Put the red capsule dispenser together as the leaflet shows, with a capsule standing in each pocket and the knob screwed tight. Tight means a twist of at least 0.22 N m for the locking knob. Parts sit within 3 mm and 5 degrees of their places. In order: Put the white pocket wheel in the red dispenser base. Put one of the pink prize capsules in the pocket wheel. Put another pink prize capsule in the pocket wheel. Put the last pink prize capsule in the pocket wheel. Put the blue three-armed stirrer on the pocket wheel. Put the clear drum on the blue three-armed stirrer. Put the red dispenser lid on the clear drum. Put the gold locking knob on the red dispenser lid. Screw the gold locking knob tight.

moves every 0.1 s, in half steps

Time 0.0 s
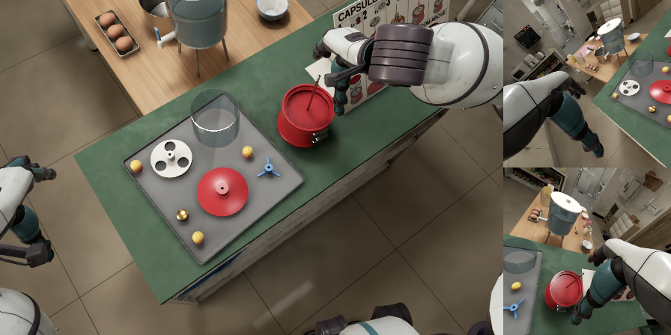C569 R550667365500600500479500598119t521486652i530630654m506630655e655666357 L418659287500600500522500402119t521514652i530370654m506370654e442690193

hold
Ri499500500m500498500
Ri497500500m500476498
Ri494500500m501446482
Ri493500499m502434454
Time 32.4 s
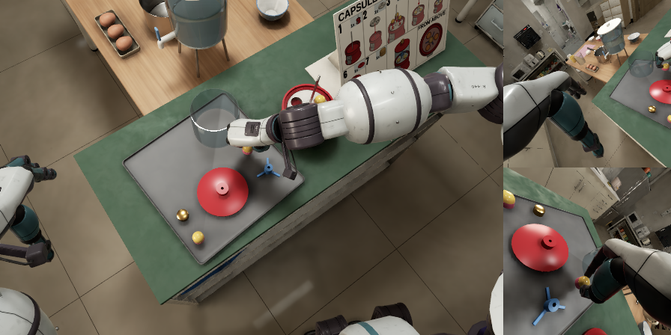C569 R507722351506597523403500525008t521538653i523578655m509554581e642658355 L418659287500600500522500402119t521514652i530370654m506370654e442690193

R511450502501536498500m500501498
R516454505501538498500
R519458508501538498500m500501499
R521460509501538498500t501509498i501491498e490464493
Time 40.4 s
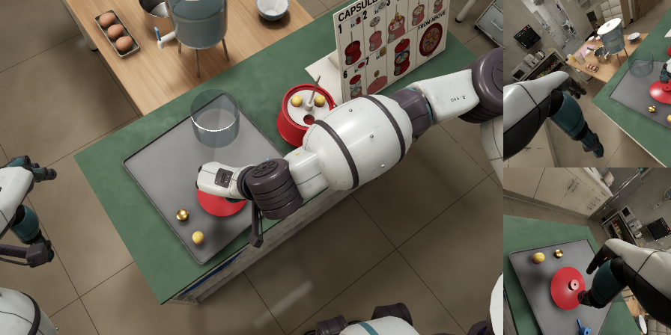C569 R492708315508597524405500532029t521524653i522592655m509554592e616644345 L418659287500600500522500402119t521514652i530370654m506370654e442690193

R462526444499464502500
R462528441499462502500
R460532438498464499500
R460536438498466499500e462566492
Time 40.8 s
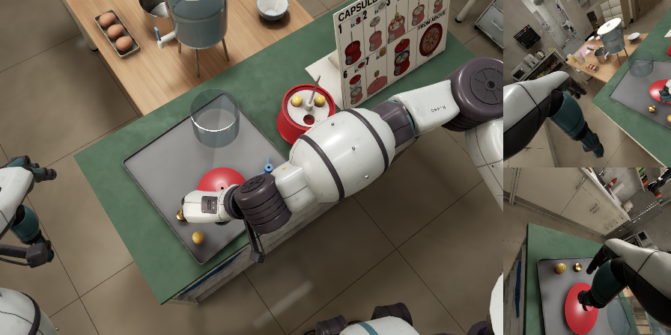C569 R483714302501597525400500505029t521524653i522592655m509554592e609649343 L418659287500600500522500402119t521514652i530370654m506370654e442690193

R461536439499470502500e465572491
R470534454499482502500e467552488
R479528470499492502500e476524489
R491518485e489514495
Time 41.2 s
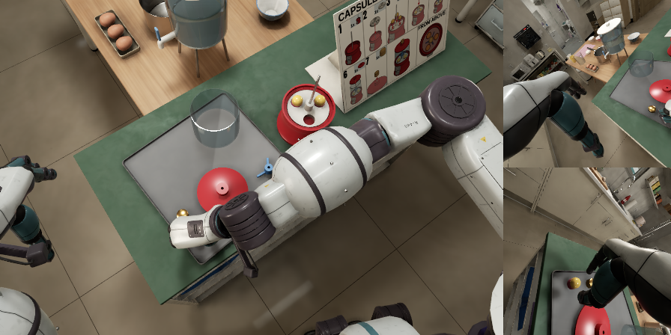C569 R476722292498597524401500489029t521524653i522592655m509554592e602660341 L418659287500600499522499402119t521513652i530370654m506370654e442690193

hold
R502500501
hold
R500504500t500502500i500497500
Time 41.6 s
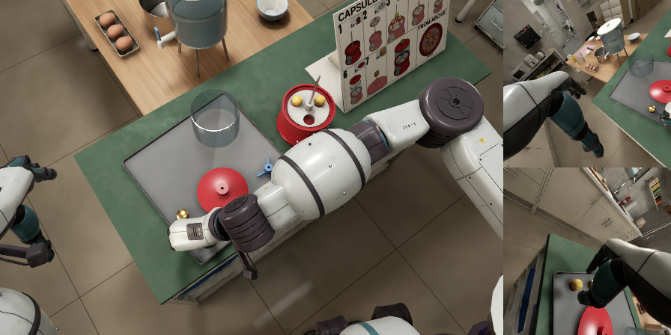C569 R476722291497597524401500489029t521524653i522592655m509554592e602660341 L418659287500600500522500402119t521514652i530370654m506370654e442690193

R497514501t501506500i501494500
R497524501500498500500t500509500i501491500e497536501
R500528500t500511500e499550502
R502528501t500505500i501494500e502546501
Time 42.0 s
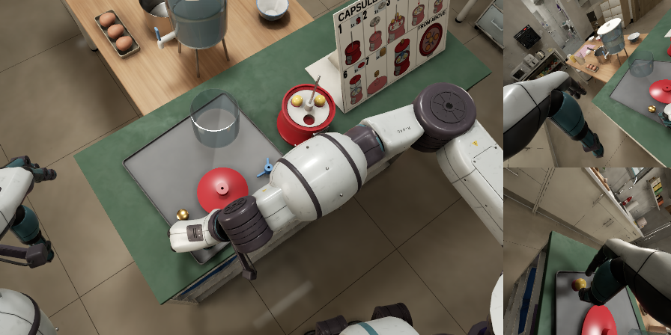C569 R476727291497597524401500488016t521533653i523584655m509554592e601667341 L418659287500600500522500402119t521514652i530370654m506370654e442690193

R499518502t500503500i501494500e500528500
R500510500t500503500
Rt500503499i500496499
R500502500t501507498i501493498m500500497
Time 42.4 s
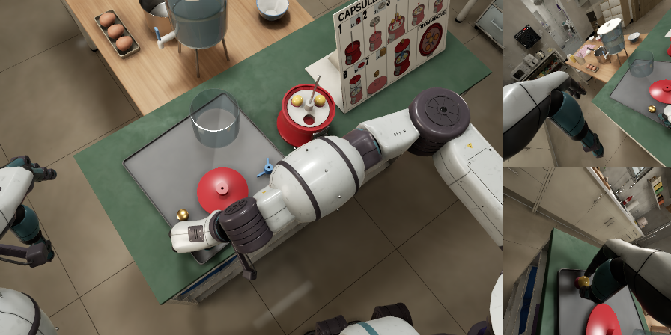C569 R476729292497597524401500488010t521536653i523579655m509554592e602670341 L418659287500600500522500402119t521514652i530370654m506370654e442690193

Rt501508498i501492498m500499496
Rm500500496
Ri501492498m500500496
Rt500509498i501491498m500500496
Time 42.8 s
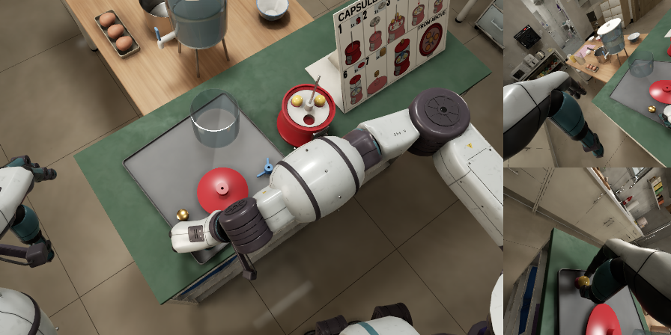C569 R476730292497597524401500488008t521537653i523578655m509554587e602671341 L418659287500600500522500402119t521514652i530370654m506370654e442690193

R500498500i501492498m500500496
R502484501
R506466506t501507499i501493498m500500496
R522454524t501506499i501494498
